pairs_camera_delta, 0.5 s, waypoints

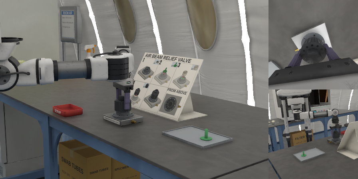R -49 66 1751, 0 98 19, -45 -17 88, 71. Base. Camera 464, 0 -98 -18

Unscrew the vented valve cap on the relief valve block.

position x=+0 y=-1 z=+0 rotation rx=-0.4 ry=-38.9 rz=-7.2 grip=+13
